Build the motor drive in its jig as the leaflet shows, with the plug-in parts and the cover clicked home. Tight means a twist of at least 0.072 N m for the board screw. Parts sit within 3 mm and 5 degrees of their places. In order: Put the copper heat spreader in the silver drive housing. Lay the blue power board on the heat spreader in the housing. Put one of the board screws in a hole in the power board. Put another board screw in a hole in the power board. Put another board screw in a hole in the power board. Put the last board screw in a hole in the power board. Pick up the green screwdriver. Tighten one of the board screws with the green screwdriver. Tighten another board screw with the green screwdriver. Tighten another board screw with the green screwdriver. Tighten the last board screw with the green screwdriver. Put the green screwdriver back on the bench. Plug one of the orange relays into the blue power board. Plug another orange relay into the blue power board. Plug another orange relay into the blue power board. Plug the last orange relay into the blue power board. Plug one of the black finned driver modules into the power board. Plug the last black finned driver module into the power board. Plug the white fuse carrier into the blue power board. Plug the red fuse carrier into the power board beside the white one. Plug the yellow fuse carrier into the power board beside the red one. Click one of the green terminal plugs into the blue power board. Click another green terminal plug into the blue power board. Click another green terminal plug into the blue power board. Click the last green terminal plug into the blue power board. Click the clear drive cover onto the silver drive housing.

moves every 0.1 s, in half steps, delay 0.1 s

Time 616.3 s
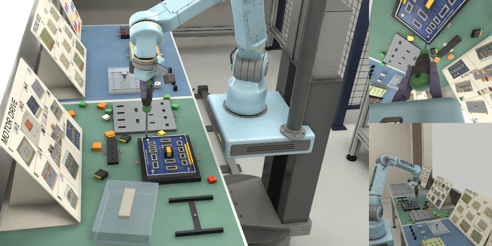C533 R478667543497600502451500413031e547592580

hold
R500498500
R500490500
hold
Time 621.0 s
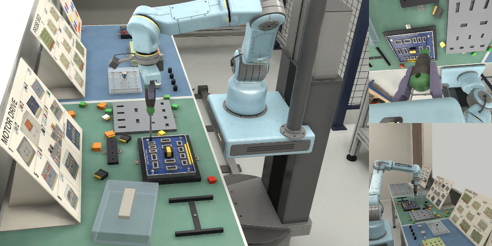C533 R480666546503600500467501594031e560606558

R492498501500396500500
R490500498500394500500
R491500495500392500500
R493498494500398500500
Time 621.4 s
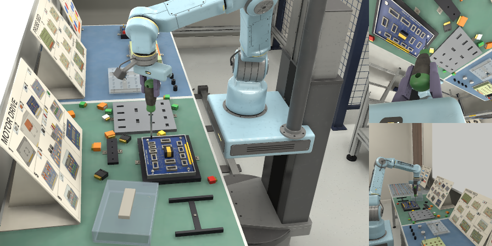C533 R479666546502600502409501542031e554598568

R496498495500416500500
R498498496500440500500
R499500498500468500500
R499502498
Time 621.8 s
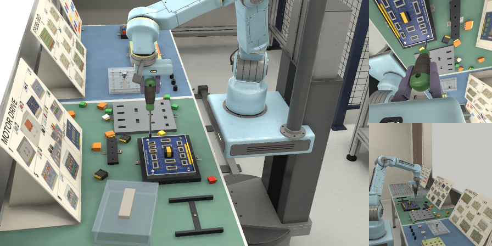C533 R478665545500600503401500490031e551594574

R500504500
R500506500
R500510500
R502510499500506500500
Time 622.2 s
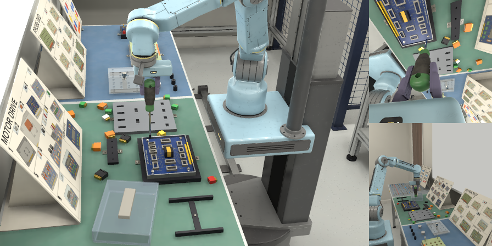C533 R477667545500600503401500485031e550595574

R503506501500530500500e508510484
R502504504500554500500
R504504505500566500500
R504504505500564500500
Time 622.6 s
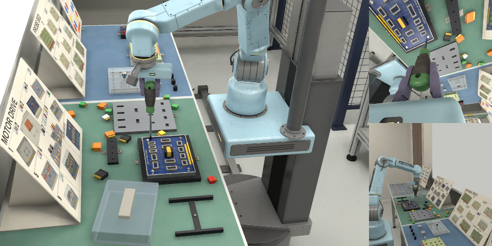C533 R478667545500600503400500507031e552596572

R503504501500540500500
R502504499499514498500
hold
hold
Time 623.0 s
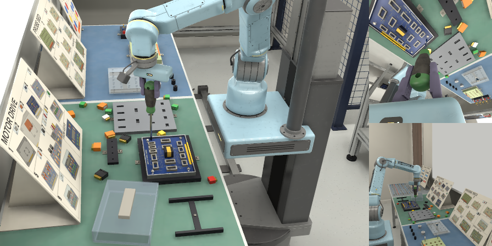C533 R478667546501600503407500536031e553598569

R504504498500530500500
R504504500500558500500
R506504500500568500500
R504504500500564500500
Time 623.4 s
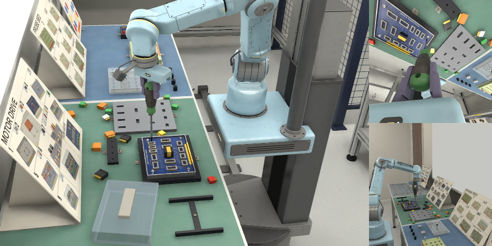C533 R479667546502600502417500556031e555599566

R504504498498540501500
hold
hold
hold
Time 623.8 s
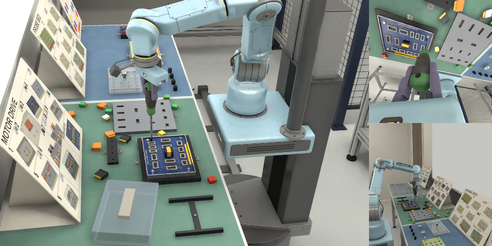C533 R480667546503600501438501578031e557602563

R502504499500530500500
R504504498500558500500
R506504498500568500500
R506504498498564501500
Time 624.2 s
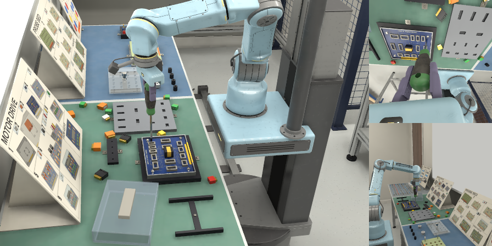C533 R480667546503600501461501592031e558604560

R504504498498542501500
hold
hold
R497494499500494500500
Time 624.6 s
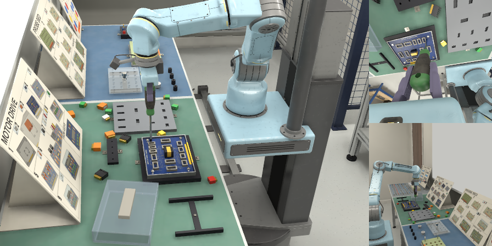C533 R481667546503600499485501599031e560607556

R497488499501486502500
R498488501500470500500
R498494501500454500500
R493498503500428500500
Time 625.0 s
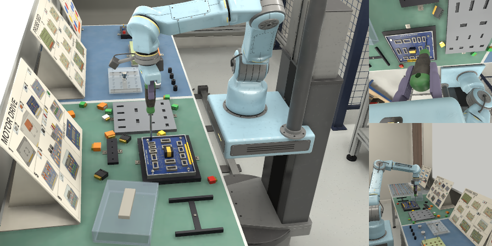C533 R480666546503600500469501595031e559606558

R494500500500404500500
R491500499500394500500
R492498497500392500500
R493498494499394498500
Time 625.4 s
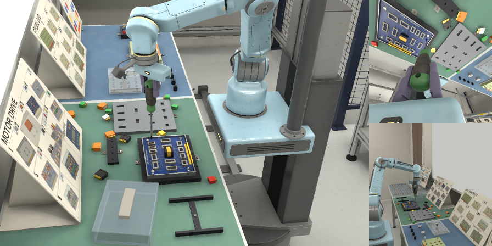C533 R479666546502600502414500551031e555599567

R493498494499398498500e480482530
R496500495500416500500
R498500496500440500500
R499500498500470500500
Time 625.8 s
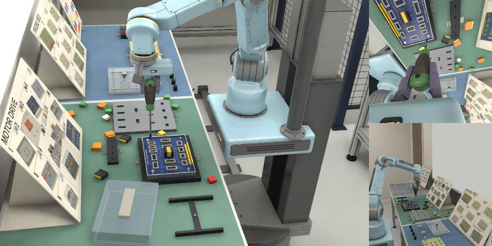C533 R478666545500600503401500489031e551595574

R499502498500490500500
R502504499
R500506500
R500508500500500500500
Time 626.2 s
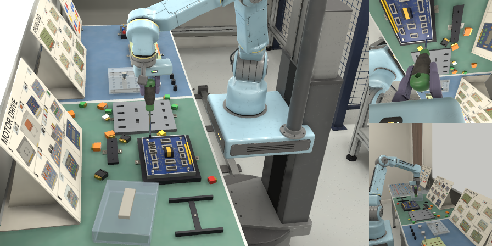C533 R478666545500600503403500475031e550594575

R500510500500504500500
R501508502500528500500
R502504504500556500500
R503504503500568500500
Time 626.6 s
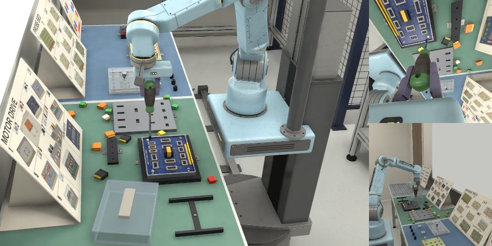C533 R478667545500600503401500490031e550595574

R503504503500564500500
R503504503500540500500
hold
hold
